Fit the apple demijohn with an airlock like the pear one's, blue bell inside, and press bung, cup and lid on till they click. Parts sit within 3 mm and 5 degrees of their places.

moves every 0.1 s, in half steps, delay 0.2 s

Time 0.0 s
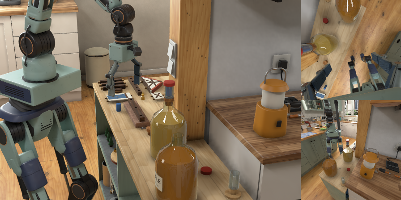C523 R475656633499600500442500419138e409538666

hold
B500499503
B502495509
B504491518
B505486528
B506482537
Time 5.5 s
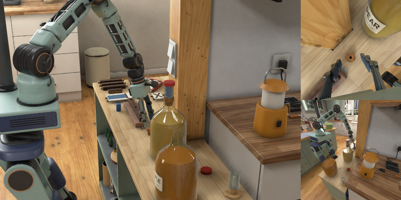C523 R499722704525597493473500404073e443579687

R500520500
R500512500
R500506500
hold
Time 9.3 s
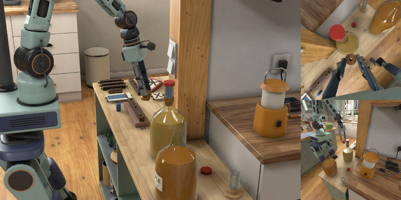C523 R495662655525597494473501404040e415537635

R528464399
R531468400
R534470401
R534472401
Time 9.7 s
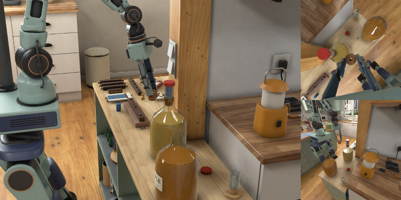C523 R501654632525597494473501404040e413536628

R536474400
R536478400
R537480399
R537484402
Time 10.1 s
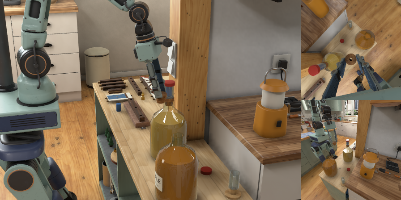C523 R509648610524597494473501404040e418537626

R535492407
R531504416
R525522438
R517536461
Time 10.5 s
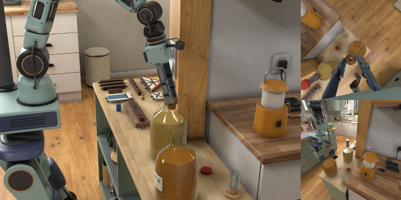C523 R517645589524597494473501404040e429540623

R508536482
R501526493
R499514498
R499506503
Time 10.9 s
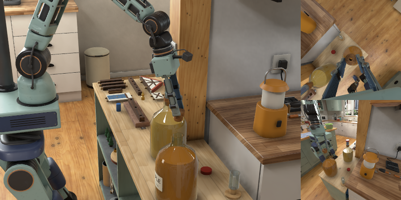C523 R521652582524597494473500404040e435542621

R501502502
hold
R500500500
hold
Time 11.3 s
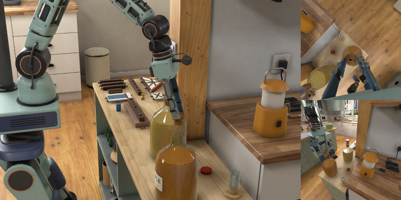C523 R521654582525597493473500404040e435543621

hold
R499524503
R498548505499498498500
R499546503
R498530501
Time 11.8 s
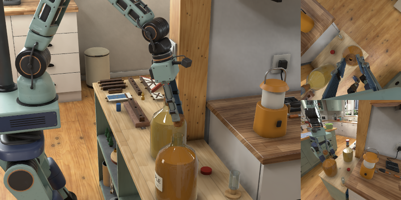C523 R521659582525597493473500404040e437543621

R498520501
R499518503
R501516502
R500512500
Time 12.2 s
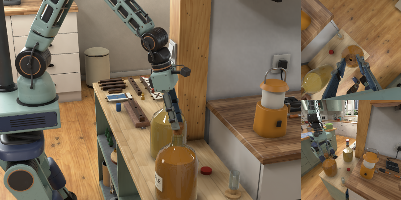C523 R520665583525597493474500404040e440545620

hold
R500502500
hold
hold
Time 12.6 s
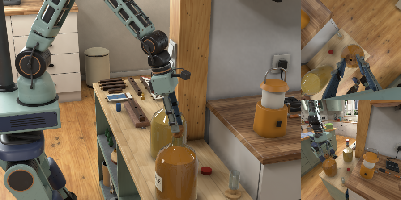C523 R520666583525596493474500404040e441545620

R499506498
R499514498
R500518500
R500516500
R500516500
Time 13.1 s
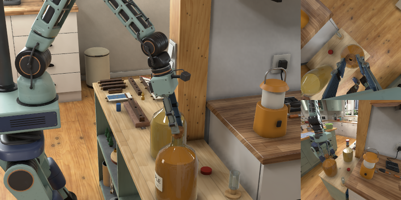C523 R520668583525597493474500404040e442546620

R500516500
R498522501
R498528501
R498530501
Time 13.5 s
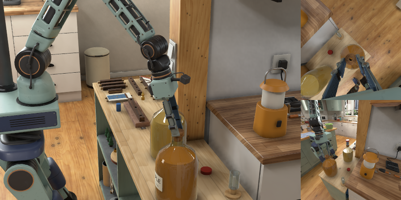C523 R520670583526596493474500404040e443546619

hold
hold
R500532500
R500534500
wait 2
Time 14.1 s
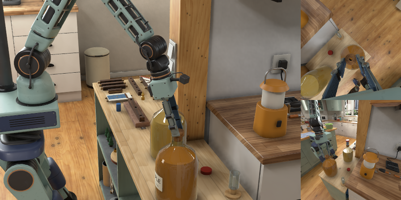C523 R520670583527596493474500404040e443546619

R498524501
R498512501
R498506501
R498502501500500504516
hold
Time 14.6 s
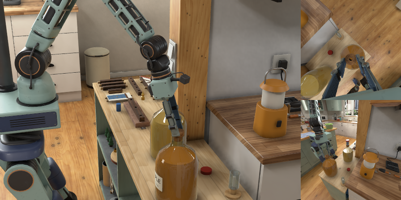C523 R521670583526596493474500404040e442546619

R500500500
hold
R500498500
R500490500502500503500
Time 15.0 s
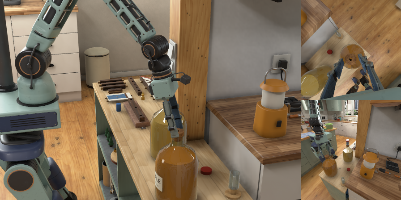C523 R520670583525597493474500404056e443547620

R500482500504500511500
R502484499506500519500
R504494500507500524500
R506500499507500526500
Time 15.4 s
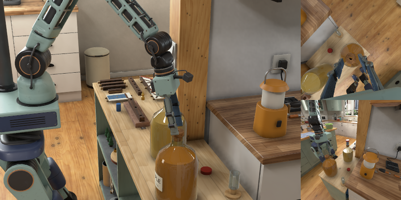C523 R520667583517598496474500404056e445548620

R506500499507500524500
R503500498504500516500
hold
hold
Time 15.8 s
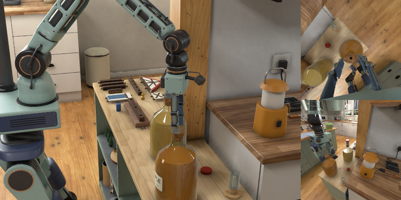C523 R522666582501600500473500404056e452553619

R500500500500500500460
R501502502500500500460
R500502500500500500460
R500500500500500500460
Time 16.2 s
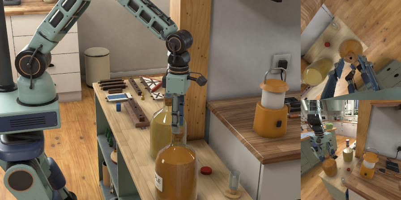C523 R522667582500600500473500404044e454554619

R500500500500500500469
hold
hold
hold
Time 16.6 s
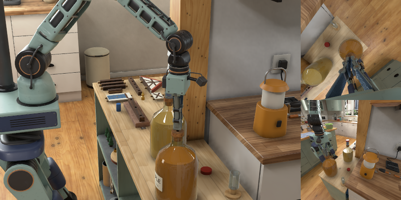C523 R521667582500600500473500404000e454554619

hold
hold
R500508500
R500514500
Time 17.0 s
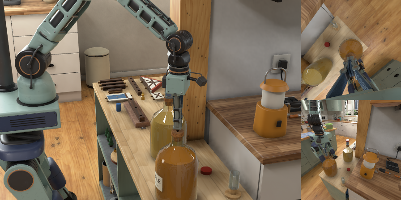C523 R521667582500600500473500404000e454554619

R500518500
R502518499
R500520500
R500528500
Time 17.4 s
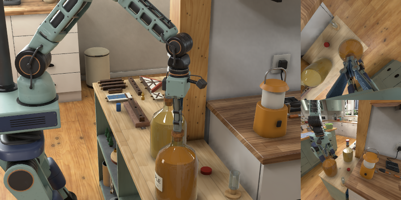C523 R521669582500600500473500404000e455555619

R500536500
R500542500
R500544500
hold
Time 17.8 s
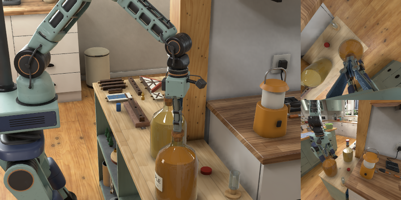C523 R521669582501600500474500404000e455555619

hold
R500530500
R500518500
R500504500
R500490500500500500540
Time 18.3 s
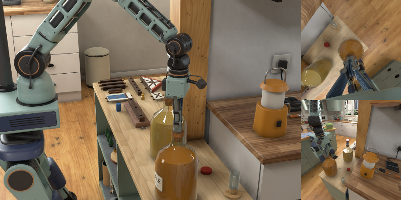C523 R522669582500600500473500404000e455555619

R500484500499500498540
R500486500499500498540
R500496500500500500540
R502500499500500500540
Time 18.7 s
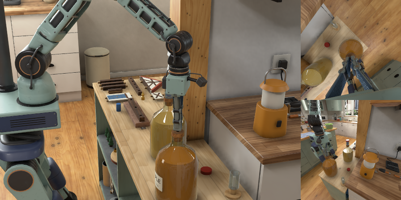C523 R521667582500600500473500404017e453554619

R500500500500500500528
hold
hold
hold
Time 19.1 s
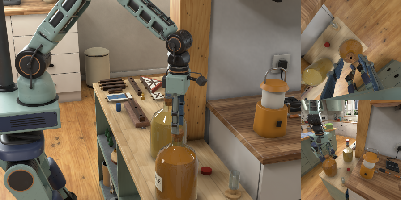C523 R522666582500600500473500404058e453554619

R504480500500500500510
R512462500
R530472499499502498500
R548494500498504497500
R572520501499504494500
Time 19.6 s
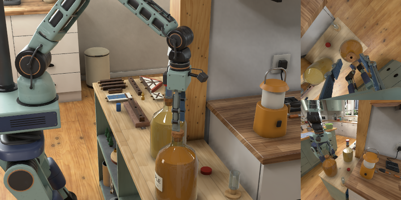C523 R523661582501600499473500404068e453554619

R586538502497506490500
R591548502495508487500
R588552506494510485500
R587556504494510485500
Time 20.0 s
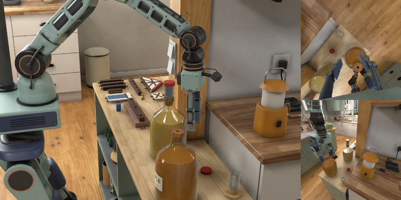C523 R537665583505600498470499405068e461561619

R587560504496510484500
R583564504496510484500
R577568503494510485500
R564576503495508487500
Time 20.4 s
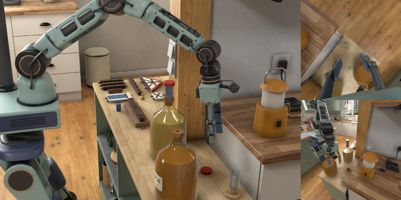C523 R559679584515599493462500407068e474577620

R549582502496506489500
R531578501498504492500
R514570501
R506550499
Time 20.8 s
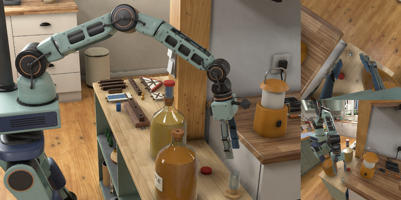C523 R570693585521597489457500410068e480589620

R502534499
R500520500
R500510500
R500506500
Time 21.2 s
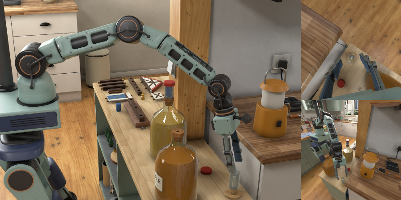C523 R572705585523597489457500410068e483597620

hold
hold
hold
R498518501
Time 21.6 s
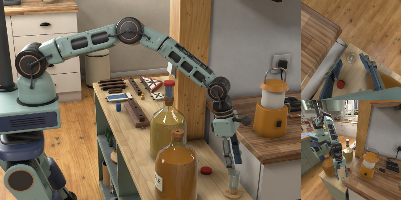C523 R572707585523597489457500410068e483597620

R498536501
R498540501
R501528502
R501520502
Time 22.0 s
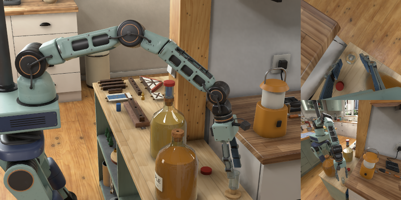C523 R572713586523597489457500410068e484601619

R502512499
R500508500
hold
hold
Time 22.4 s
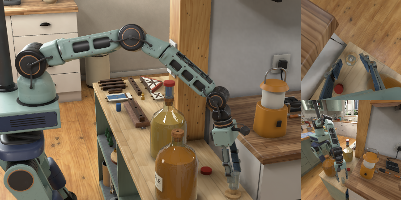C523 R572716586523597489457500410068e485603619

R500498500500500500460
R500498500500500500460
R500500500500500500460
R500502500500500500460
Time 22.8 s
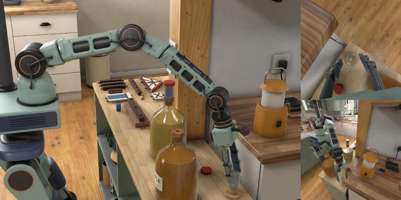C523 R572716586523597489457500410061e485603619

R500500500500500500460
R500500500500500500490
R500500500500500500490
R500500500500500500490
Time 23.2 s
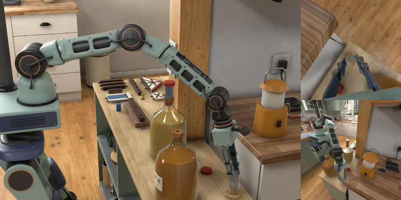C523 R572716586523597489457500410036e485603619

hold
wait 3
R500472500
R499442498
R496416500500498500500e485446513
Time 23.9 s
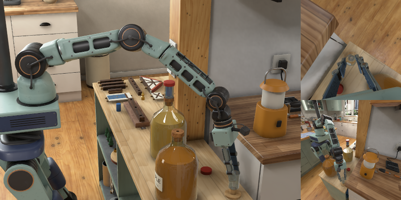C523 R572716586523597489457500410035e484601619

R488404500500496500500
R477398499498494501500
R462398498498494501500
R451404498501494502500
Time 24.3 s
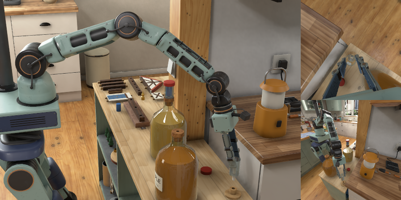C523 R571699586524596489458500409035e481591621

R441410497501494502500
R438412496501492502500
R436412497499492503500
R434416496499492503500
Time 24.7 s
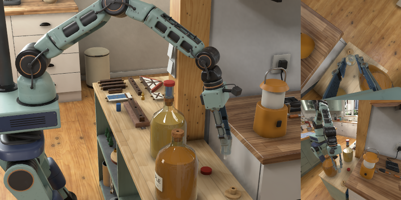C523 R561678585525596490463500407035e470572622

R432418497501492502500
R432418497501494502500
R430420498499494503500
R427422497499494503500
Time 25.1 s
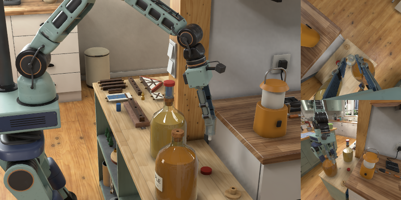C523 R544657584526596492469500405035e451552622

R426426495501494502500
R434440496
R443464497
R462500498
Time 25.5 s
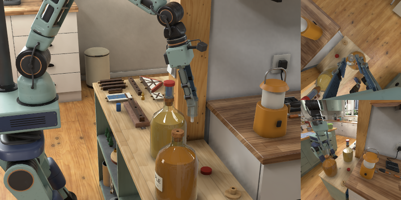C523 R528640583526596493473500404035e433541622

R476528498
R489536497
R497530499
R500516500
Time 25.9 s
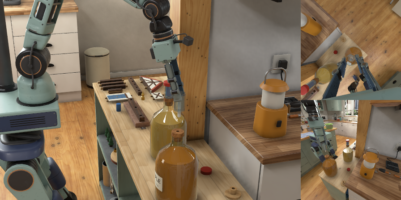C523 R521641583525597493473500404035e430540621

R500508500
hold
hold
hold
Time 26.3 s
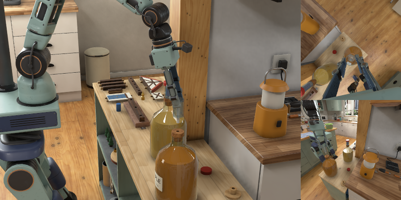C523 R521644583525597493473500404035e431540621

R500510500
R499522498
R499526498
R500524500
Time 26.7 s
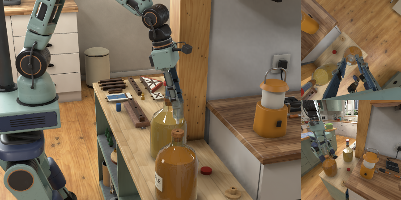C523 R520647583525597493473500404035e432541621

R501520502
R501516502
R500514500
R500514500
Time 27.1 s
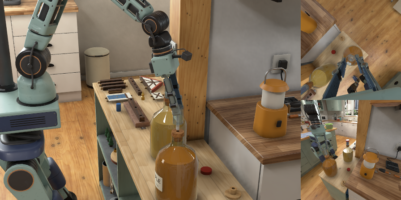C523 R521651583525597493473500404035e434542621

R500508500
hold
hold
hold
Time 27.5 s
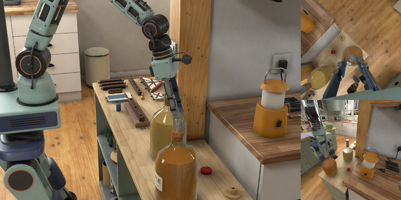C523 R521653583525597493473500404035e434542621

R500510500
R500520500
R500524500
R499522498
R499520498
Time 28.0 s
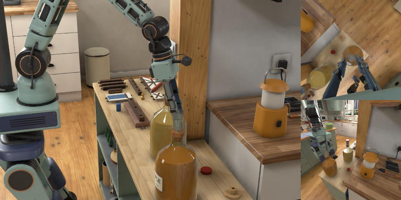C523 R521656583525597493473500404035e436543621

R500518500
R500524500
R500532500
hold
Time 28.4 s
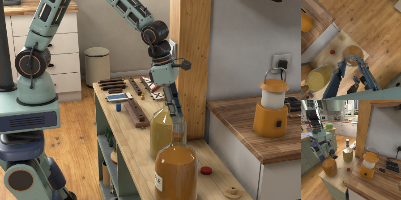C523 R521658582526596493473500404035e437543620

hold
R500520500
R500510500
R500504500
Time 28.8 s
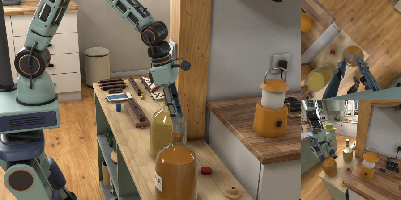C523 R521658583526596493473500404035e437543620

R499498498
R499496498
hold
hold
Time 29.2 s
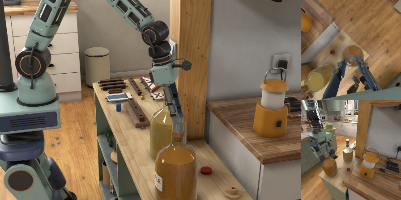C523 R521658583525596493473500404035e437543621

R500498500
R500500500501500502518
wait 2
R498500501500500500500
hold
